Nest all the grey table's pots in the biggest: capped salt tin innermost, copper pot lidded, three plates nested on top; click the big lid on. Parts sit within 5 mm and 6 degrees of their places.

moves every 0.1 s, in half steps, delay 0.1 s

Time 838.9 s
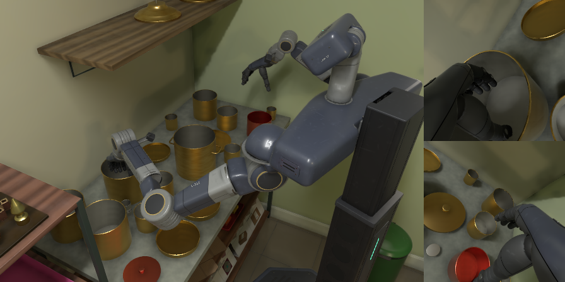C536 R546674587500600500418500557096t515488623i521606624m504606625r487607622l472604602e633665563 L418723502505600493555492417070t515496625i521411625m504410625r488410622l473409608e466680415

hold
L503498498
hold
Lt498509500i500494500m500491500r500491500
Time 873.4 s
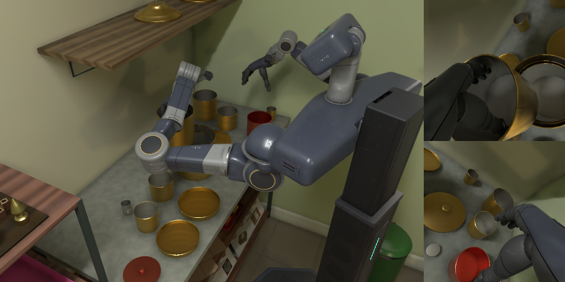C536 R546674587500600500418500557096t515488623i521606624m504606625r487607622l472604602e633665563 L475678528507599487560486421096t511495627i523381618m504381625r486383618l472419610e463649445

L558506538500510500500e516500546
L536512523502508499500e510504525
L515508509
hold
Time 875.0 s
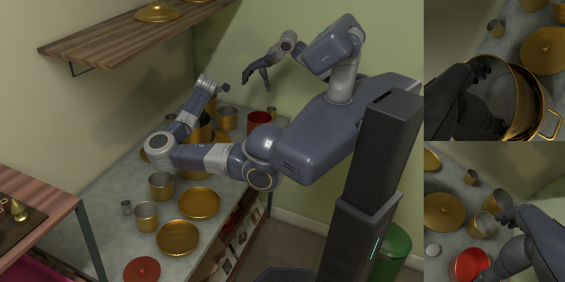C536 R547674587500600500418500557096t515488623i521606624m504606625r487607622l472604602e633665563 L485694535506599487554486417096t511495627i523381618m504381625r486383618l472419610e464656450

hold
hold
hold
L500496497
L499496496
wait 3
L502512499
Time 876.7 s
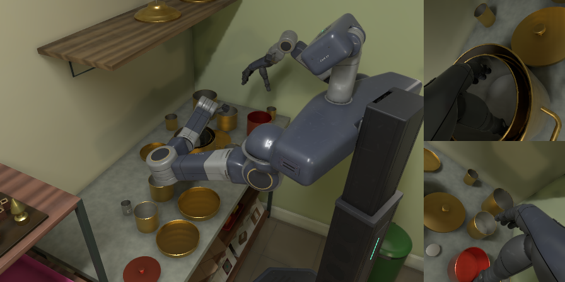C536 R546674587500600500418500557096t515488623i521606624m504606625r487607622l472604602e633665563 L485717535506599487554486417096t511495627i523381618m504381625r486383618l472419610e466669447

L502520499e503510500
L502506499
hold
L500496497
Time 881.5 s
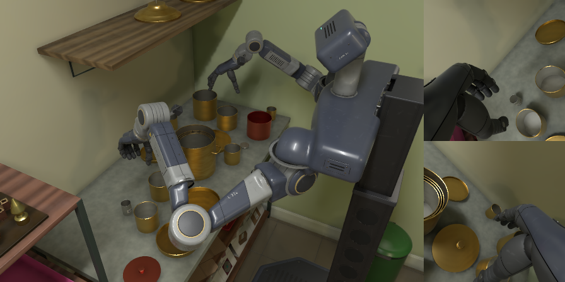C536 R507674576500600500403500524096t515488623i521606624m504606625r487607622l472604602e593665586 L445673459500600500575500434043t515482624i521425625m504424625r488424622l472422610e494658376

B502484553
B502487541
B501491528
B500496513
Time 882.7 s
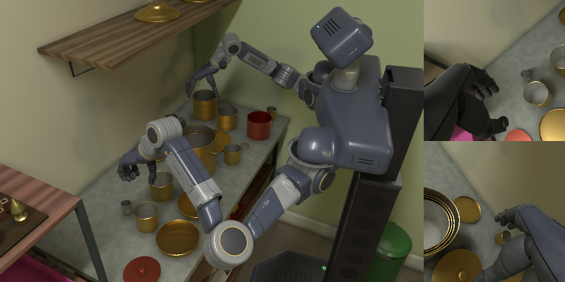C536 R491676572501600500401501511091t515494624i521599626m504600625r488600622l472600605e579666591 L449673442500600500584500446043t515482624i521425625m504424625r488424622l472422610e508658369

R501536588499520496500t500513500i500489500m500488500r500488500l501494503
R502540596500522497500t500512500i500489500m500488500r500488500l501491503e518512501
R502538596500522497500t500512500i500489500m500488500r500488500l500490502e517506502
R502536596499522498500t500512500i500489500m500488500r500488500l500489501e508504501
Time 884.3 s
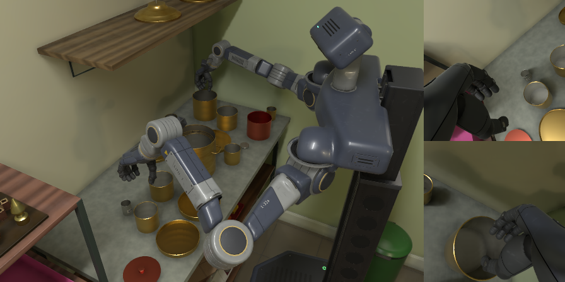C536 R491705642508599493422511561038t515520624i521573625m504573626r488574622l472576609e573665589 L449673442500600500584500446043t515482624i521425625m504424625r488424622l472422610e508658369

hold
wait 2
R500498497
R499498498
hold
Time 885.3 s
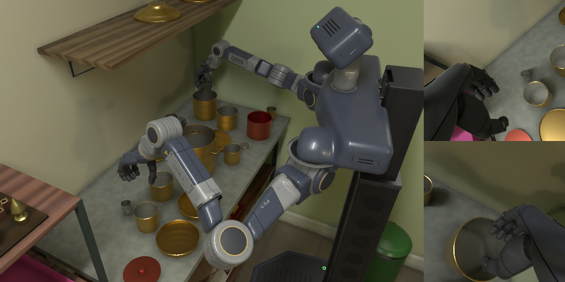C536 R491704642508599494422510561038t515520624i521573625m504573626r488574622l472576609e572665589 L449673442500600500584500446043t515482624i521425625m504424625r488424622l472422610e508658369

R505546496498500501500
R503566498
R502572499
R500564497
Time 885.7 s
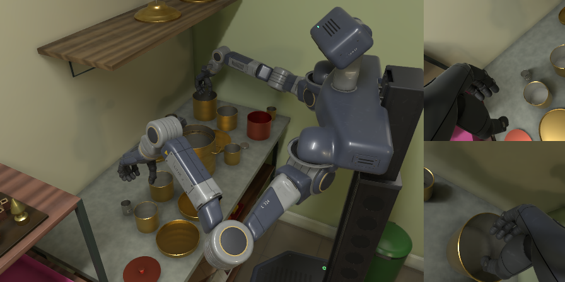C536 R491715642508599493422511561038t515520624i521573625m504573626r488574622l472576609e573671587 L449673442500600500584500446043t515482624i521425625m504424625r488424622l472422610e508658369

R503548498
R503524498
hold
R502498499
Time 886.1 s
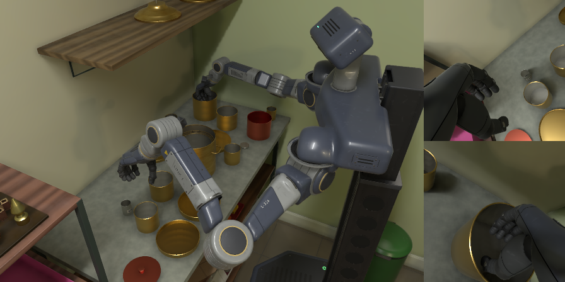C536 R491724642508599493422510561038t515520624i521573625m504573626r488574622l472576609e572675586 L449673442500600500584500446043t515482624i521425625m504424625r488424622l472422610e508658369

hold
Rt499491500i500508500m500509499r500508500
Rt496479501i500517500m500515501r500517501
Rt496478501i500517500m500517502r500517500
Rt496475497i501517499m500518501r499517499
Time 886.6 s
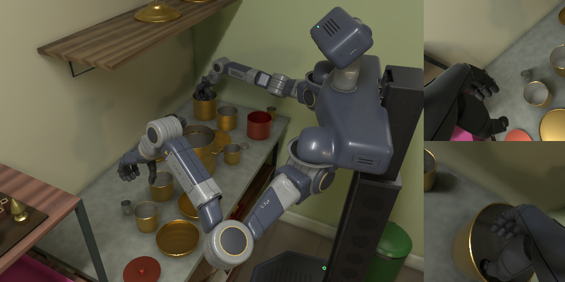C536 R491724642508599493422511561064t513506625i521585626m504584626r488586623l472576609e572675586 L449673442500600500584500446043t515482624i521425625m504424625r488424622l472422610e508658369

Rt496474493i502517497m501518499r499517498
Rt498469490i502517496m501518499r498517497
Ri501517495m501518498r498517496
Rt505469491i501517493m501518497r497517495
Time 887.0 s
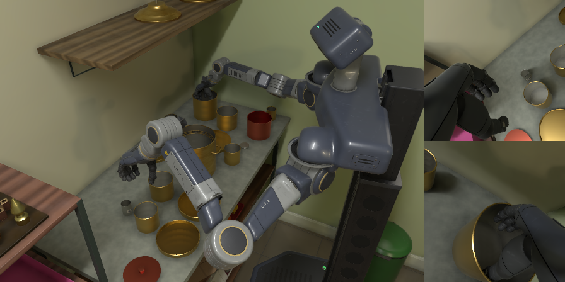C536 R491725642508599493422510561082t505504625i523605623m505597629r487601622l472576609e572675586 L449673442500600500584500446043t515482624i521425625m504424625r488424622l472422610e508658369

Rt508468491i501516493m501518496r496517494
Rt509466490i501516492m500518495r495517494
Rt510464489i502516492m499518494r494517493
hold
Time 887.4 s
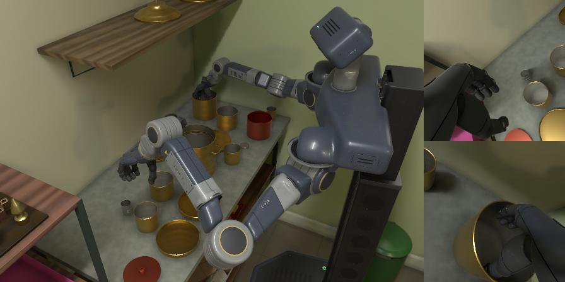C536 R491725642508599493422511561087t509508626i522611621m505610627r487608621l472576609e572675586 L449673442500600500584500446043t515482624i521425625m504424625r488424622l472422610e508658369

hold
hold
hold
hold
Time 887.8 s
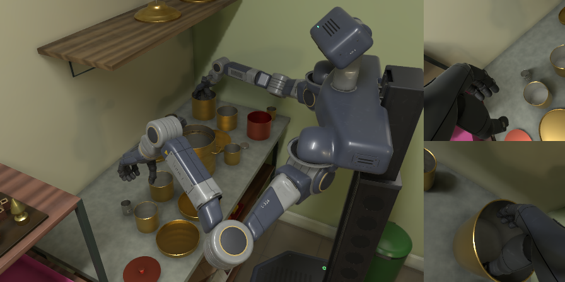C536 R491724642508599493422511561088t512510627i522613620m504612627r486609621l472576609e572674586 L449673442500600500584500446043t515482624i521425625m504424625r488424622l472422610e508658369

R503496498
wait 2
R503480498
R502466499e501480507
R500468500503500500500
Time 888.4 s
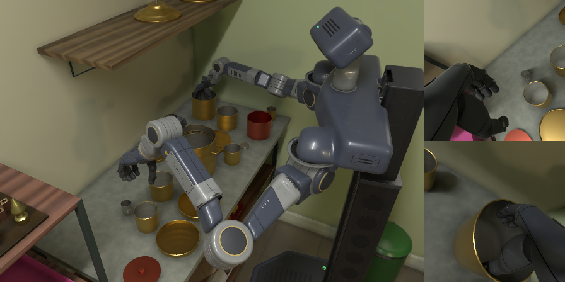C536 R491723642508599493422511561088t512510627i522613620m504612627r486609621l472576609e573673587 L449673442500600500584500446043t515482624i521425625m504424625r488424622l472422610e508658369

R502482499
hold
hold
R503472498500498500500
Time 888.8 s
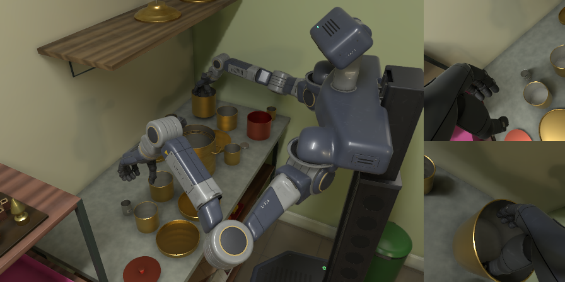C536 R491720642509599494422511561088t513510627i522613620m504612627r486609621l472576609e573672587 L449673442500600500584500446043t515482624i521425625m504424625r488424622l472422610e508658369

R502446496500496500500
R501418494501492502500
R502402483501490502500
R499404457500488500500
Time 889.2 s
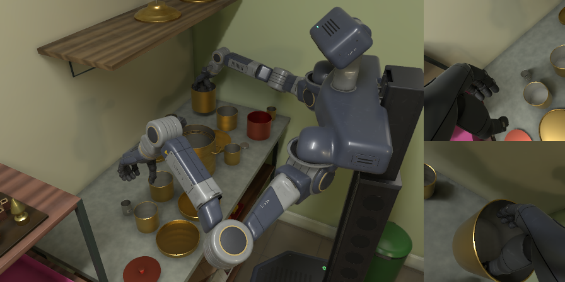C536 R491705641509599494419510557088t513510627i522613620m504612627r486609621l472576609e574666589 L449673442500600500584500446043t515482624i521425625m504424625r488424622l472422610e508658369

R498420430502488499500e515480509
R497440410502488499500e521492507
R496456398500488500500e515502503
R497464393500488500500e508506501
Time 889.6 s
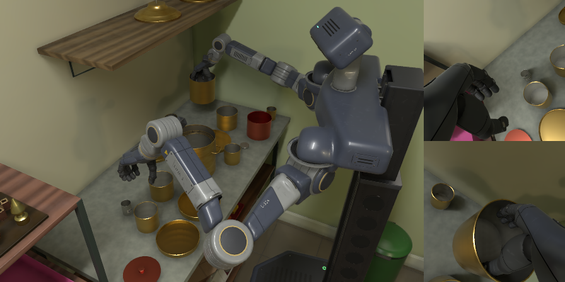C536 R490692626510599496414510550088t513510627i522613620m504612627r486609621l472576609e578664591 L449673442500600500584500446043t515482624i521425625m504424625r488424622l472422610e508658369

R497464393499488498500
R495462394499490498500
R494462393500490500500e486490498
R495464391500488500500e483486498
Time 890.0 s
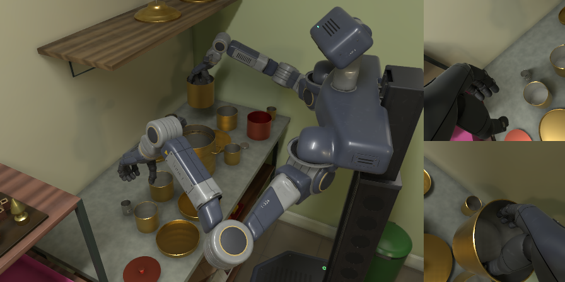C536 R489685603511599497410511543088t513510627i522613620m504612627r486609621l472576609e577664591 L449673442500600500584500446043t515482624i521425625m504424625r488424622l472422610e508658369

R497466393499488498500e476486496
R497470393497490500500e468492492
R495476391500490500500e464492490
R495486391500488500500e463490489
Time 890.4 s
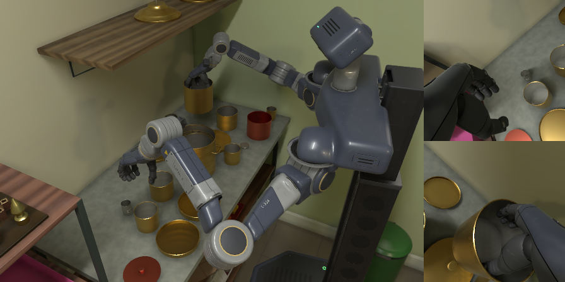C536 R487678576511599498407511535088t513510627i522613620m504612627r486609621l472576609e571662589 L449673442500600500584500446043t515482624i521425625m504424625r488424622l472422610e508658369

R494492390500488500500e456494484
R497496390500488500500e455494482
R497496390500488500500
R495496394500490500500
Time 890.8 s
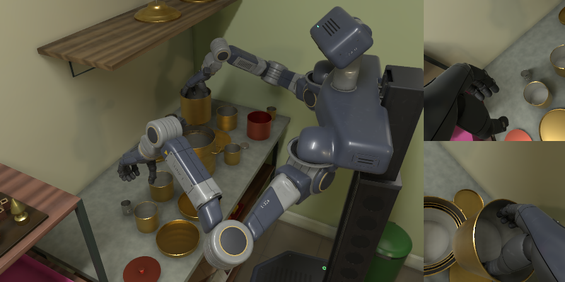C536 R486678555512599499404512527088t513510627i522613620m504612627r486609621l472576609e562660586 L449673442500600500584500446043t515482624i521425625m504424625r488424622l472422610e508658369

R496498401500490500500
R498506427500492500500
R499512454500494500500e479502486
R502508480e495502497
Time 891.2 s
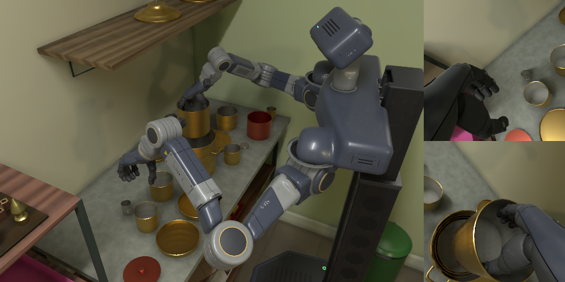C536 R485679536512599500403512521088t513510627i522613620m504612627r486609621l472576609e553660581 L449673442500600500584500446043t515482624i521425625m504424625r488424622l472422610e508658369

R502500496e500502500
Re501500502
hold
R503498500
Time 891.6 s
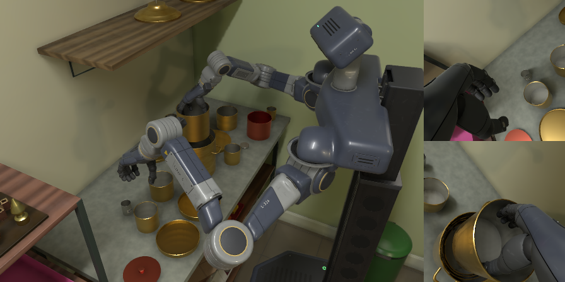C536 R484680535512599500403512520088t513510627i522613620m504612627r486609621l472576609e553660581 L449673442500600500584500446043t515482624i521425625m504424625r488424622l472422610e508658369

R503514500
R506534501
R506546501
R503548500
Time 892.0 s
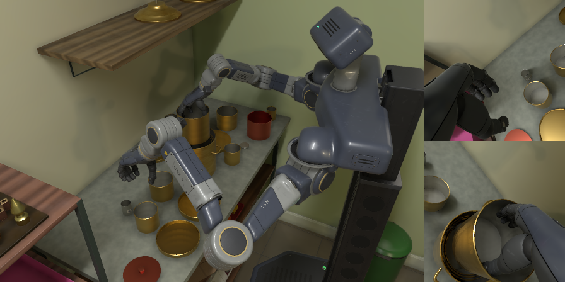C536 R485686535513599500403512520088t513510627i522613620m504612627r486609621l472576609e555665581 L449673442500600500584500446043t515482624i521425625m504424625r488424622l472422610e508658369

R503542500
R503532500e514520504
R503518500e507508502
Re501500502
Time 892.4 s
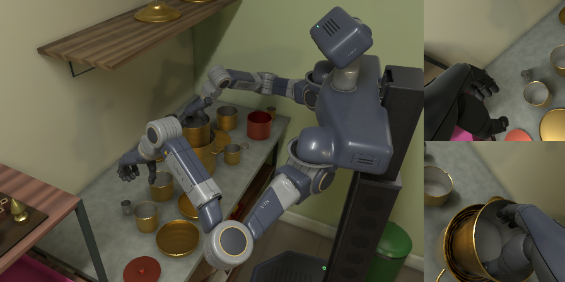C536 R485695535512599500403512520088t513510627i522613620m504612627r486609621l472576609e557669581 L449673442500600500584500446043t515482624i521425625m504424625r488424622l472422610e508658369

R503496500500500500500
hold
R503498500
R502518499
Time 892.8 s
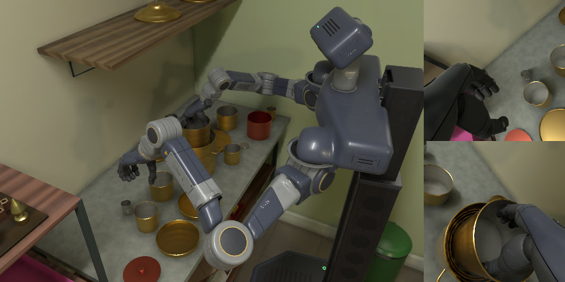C536 R485695535513599499403512520088t513510627i522613620m504612627r486609621l472576609e557669581 L449673442500600500584500446043t515482624i521425625m504424625r488424622l472422610e508658369

R502544499
R503566500
R503576500e522540495
R503574500e522536495
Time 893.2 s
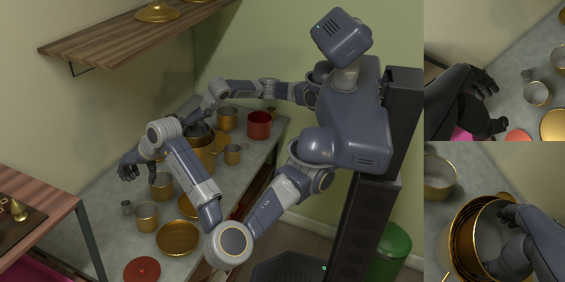C536 R485709535513599499403513520088t513510627i522614620m504612627r486609621l472576609e561677580 L449673442500600500584500446043t515482624i521425625m504424625r488424622l472422610e508658369

R502566499e519534495
R502548499e512526496
R503528500e508514497
R501512502e503506498
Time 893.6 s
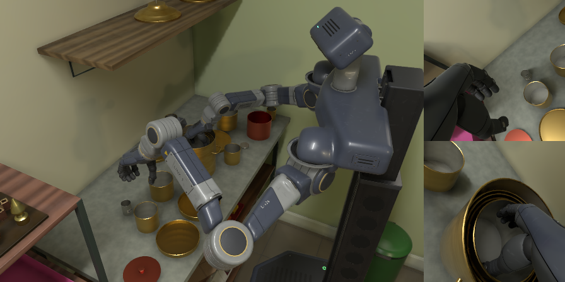C536 R485721535513599500403513520088t513510627i522614620m504612627r486609621l472576609e564683579 L449673442500600500584500446043t515482624i521425625m504424625r488424622l472422610e508658369

Re500502500
hold
hold
R500498500t499475495i500494502m500495498r501494501l500495500
R496498501t502496497i499473505m500482498r501486501
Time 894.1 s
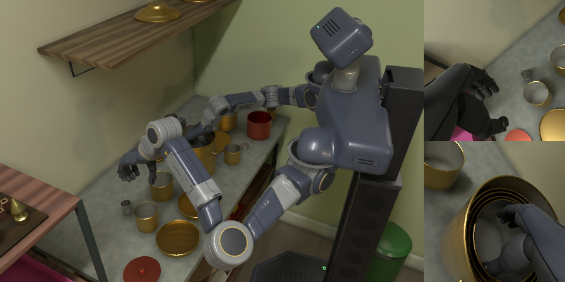C536 R485721535513599500403512520087t513510627i522613620m504612627r486609621l472576609e564683579 L449673442500600500584500446043t515482624i521425625m504424625r488424622l472422610e508658369

Rr501487500l500495500
R500494500t503499498i499479503m499493499r501488500l500495500
R503472500t501503499i500485500m499491499r500488500
R506444501t501508500i500487501m500488500r500488500
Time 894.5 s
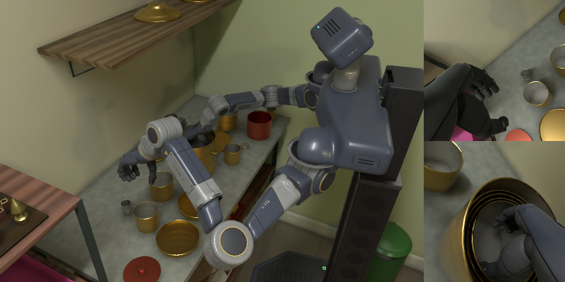C536 R484719535512599500403512520060t514511624i521583625m504590626r488590622l472568609e563682579 L449673442500600500584500446043t515482624i521425625m504424625r488424622l472422610e508658369

R507416499t501510500i500488500m500488500r500488500e480456511
R506400501t500510500i500488500m500488500r500488500e475444510
R506394508t500510500i500494500m500488500r500488500e476442509
R509402524499502498500t500508500i500494500m500488500r500488500e489448512
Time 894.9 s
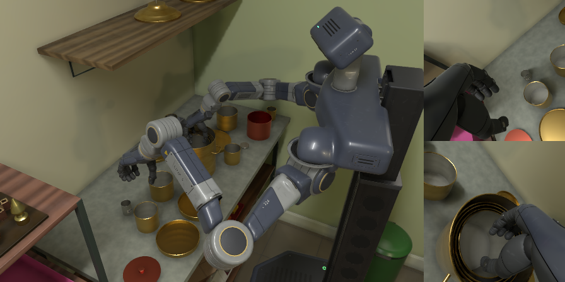C536 R485701535512599500403512520036t515522625i521569625m504576626r488576622l472567609e559671581 L449673442500600500584500446043t515482624i521425625m504424625r488424622l472422610e508658369

R513434558499506498500t500504500m500495500r500495500e519470521
R519470592500510500500t500500499i500499500m500498500r500495500e548492528
R525490608500512500500t501514496i500492498m500496499e561504528
R524496611500512500500t500501500i500499500m500497500e560504524
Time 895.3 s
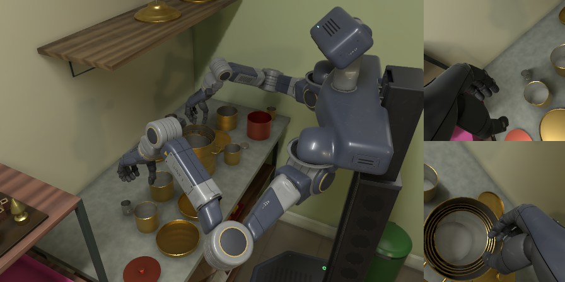C536 R488689550512599499404512525024t515528624i521565626m504568626r488567622l472567609e567667587 L449673442500600500584500446043t515482624i521425625m504424625r488424622l472422610e508658369

R523498609500512500500t500506499i500496499m500498499
R522496608500510500500t499494502i500504501m500499500
R523494607500510500500
R523496602500512500500t500496501e542496510
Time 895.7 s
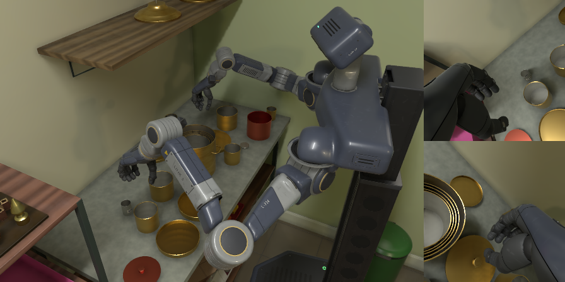C536 R492689574512599497406513533018t515531624i521563625m504565625r488566622l472567609e579669590 L449673442500600500584500446043t515482624i521425625m504424625r488424622l472422610e508658369

R519496585501510502500i500501500
R514496563501506502500
R508498532
R503500508502502499500
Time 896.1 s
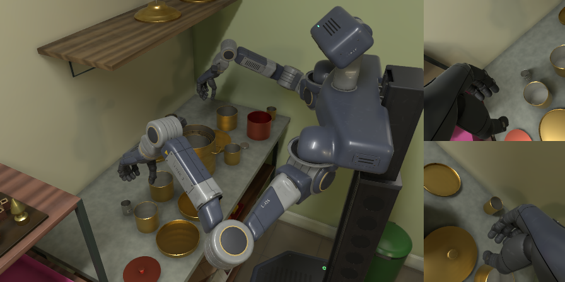C536 R496688591512599496409512539021t515529624i521565625m504564625r488565622l472567609e584668591 L449673442500600500584500446043t515482624i521425625m504424625r488424622l472422610e508658369

hold
hold
R502498499
hold
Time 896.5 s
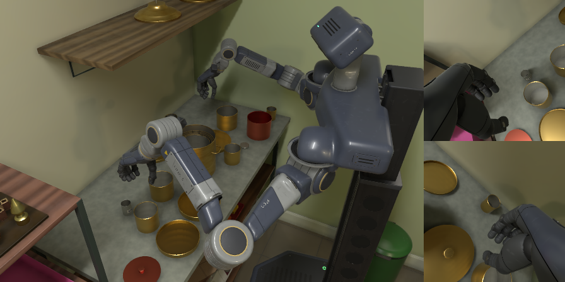C536 R496688591512599497409513539021t515529624i521565625m504564625r488565622l472567609e584668591 L449673442500600500584500446043t515482624i521425625m504424625r488424622l472422610e508658369

B499501496
B494504484
B489509467
B484513452
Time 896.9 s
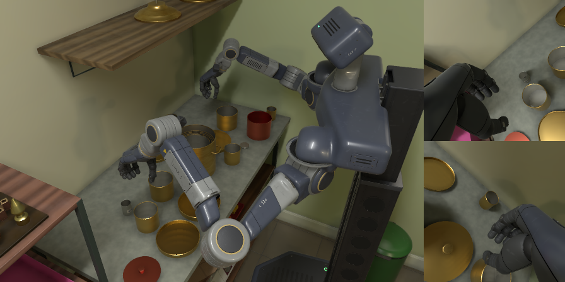C536 R504689594512599496411513544021t515529624i521565625m504564625r488565622l472567609e592668589 L449673447500600500582500442043t515482624i521425625m504424625r488424622l472422610e505658371

B480516441
B478517436
B478517435
B480516440
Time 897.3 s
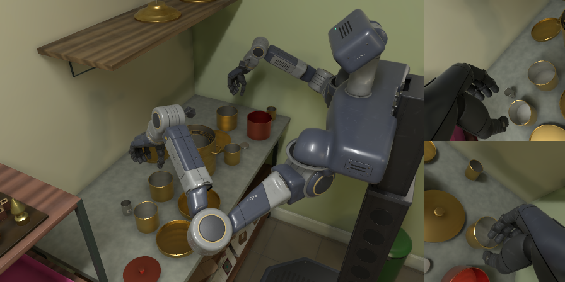C536 R537688599511599494421512560021t515529624i521565625m504564625r488565622l472567609e622668578 L456673465500600500569500428043t515482624i521425625m504424625r488424622l472422610e495658380

B483513450
B488510464
B494505481
hold
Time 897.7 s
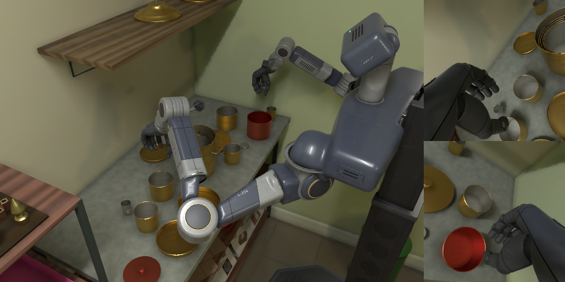C536 R557688599510599493428512569021t515529624i521565625m504564625r488565622l472567609e639668568 L461673475500600500560500420043t515482624i521425625m504424625r488424622l472422610e490658387

hold
hold
hold
hold
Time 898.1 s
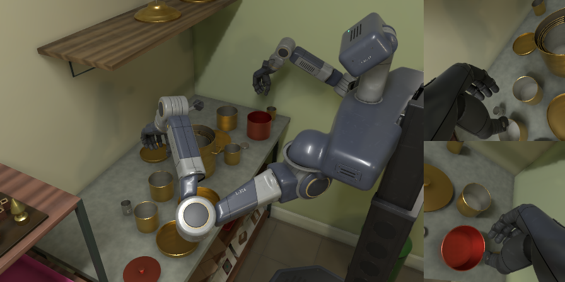C536 R556688600510599493428513568021t515529624i521565625m504564625r488565622l472567609e639668568 L460673476500600500560500420043t515482624i521425625m504424625r488424622l472422610e490658387

hold
hold
hold
R501522494501498502500
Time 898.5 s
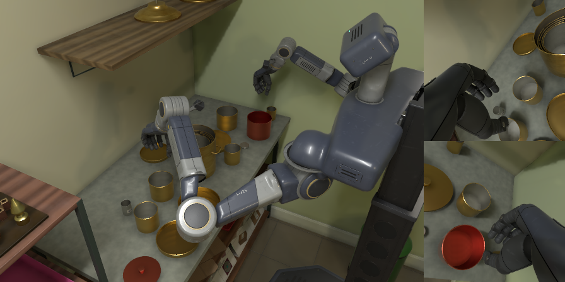C536 R556688599510599493428513568021t515529624i521565625m504564625r488565622l472567609e639668568 L460673476500600500561500420043t515482624i521425625m504424625r488424622l472422610e490658386

R498546488
R495570484501496504500
R493582482502494506500e514554476
R495574484501494504500e513546477
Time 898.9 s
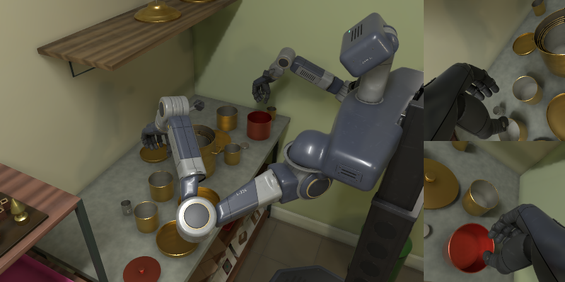C536 R555702597508600494426510566021t515529624i521565625m504564625r488565622l472567609e642678564 L460673476500600500560500420043t515482624i521425625m504424625r488424622l472422610e490658386

R497554487e509534483
R499528493501498502500
hold
hold
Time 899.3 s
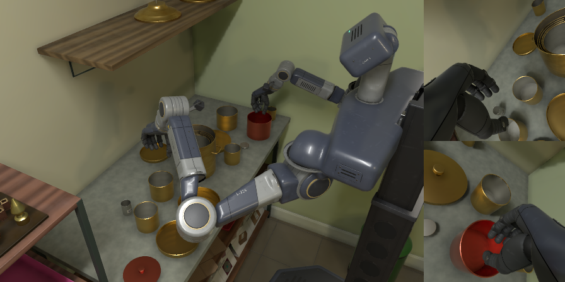C536 R555710595507600495424509565021t515529624i521565625m504564625r488565622l472567609e643683562 L460673476500600500561500420043t515482624i521425625m504424625r488424622l472422610e490658386

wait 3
R503500500
hold
R502500499
hold
hold
R500518497
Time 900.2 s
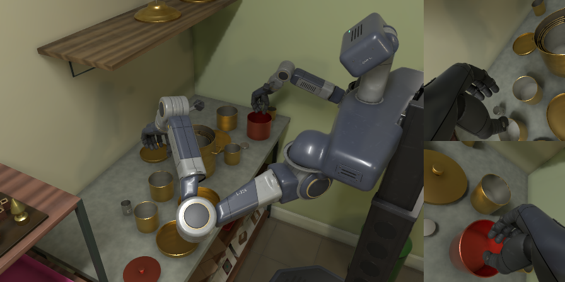C536 R555710595507600495424509565021t515529624i521565625m504564625r488565622l472567609e643683562 L460673476500600500561500420043t515482624i521425625m504424625r488424622l472422610e490658386

R501540494498502501500
R502558496
R502566499
R502560499e505524483
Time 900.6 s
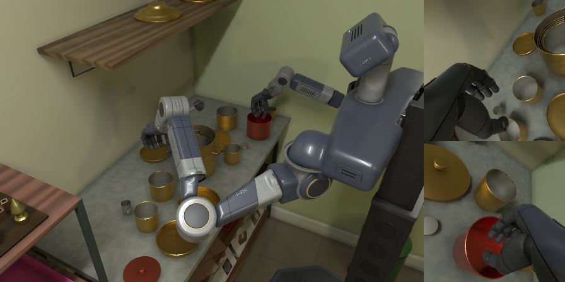C536 R554720595506600494425509565021t515529624i521565625m504564625r488565622l472567609e643689558 L460673476500600500560500420043t515482624i521425625m504424625r488424622l472422610e490658386

R502546499
R502524499
hold
hold
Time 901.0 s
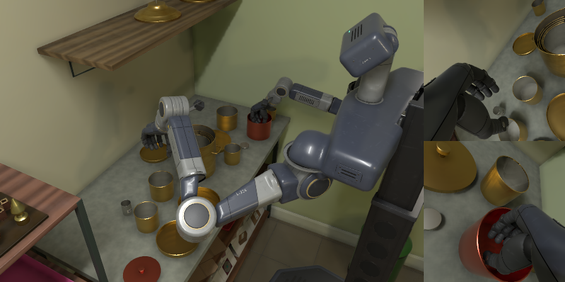C536 R554729595506600494425509565021t515529624i521565625m504564625r488565622l472567609e644692556 L460673476500600500560500420043t515482624i521425625m504424625r488424622l472422610e490658386

hold
Ri500511500r500512500
Ri500518502r501517503
Ri500518501r501517502
Ri500518500r500517500
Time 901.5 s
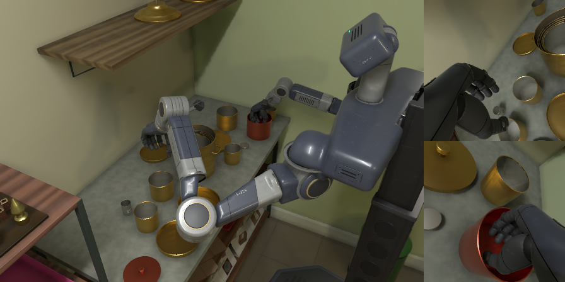C536 R554728595506600494425509566028t515529624i521579627m504564625r488579624l472567609e644692556 L460673476500600500561500420043t515482624i521425625m504424625r488424622l472422610e490658386

Ri500515499r500518499
Ri500511499r499518498
Ri500508499r499515498
Ri500507499r499514496
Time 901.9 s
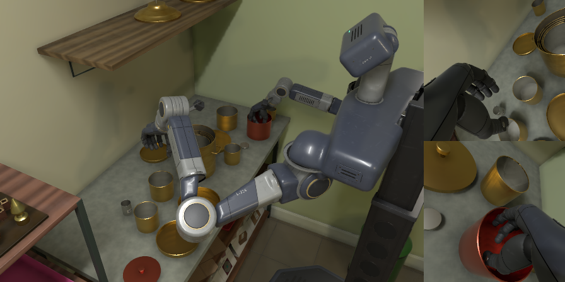C536 R554728595506600494425509565037t515529624i521596626m504564625r488600623l472567609e644692556 L460673476500600500561500420043t515482624i521425625m504424625r488424622l472422610e490658386

Ri500506499r499517494
Ri500506498r499517493
Ri500506498r499516493
Rr497515493
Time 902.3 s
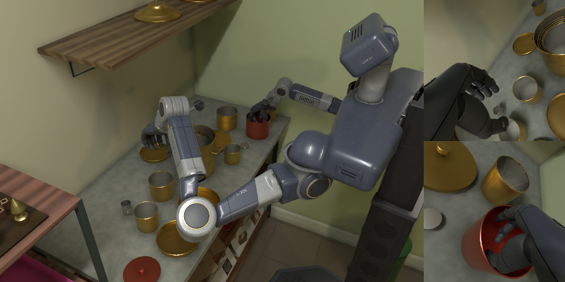C536 R555728594507600493425509565037t514533624i521605624m504564625r488611620l472567609e644691556 L460673476500600500560500420043t515482624i521425625m504424625r488424622l472422610e490658386

Rt500490500i501507497r498516492
Rt498474500i502511495r497516491
Rt496466502i503509495r496516491
Rt497463502i504508495r492516491
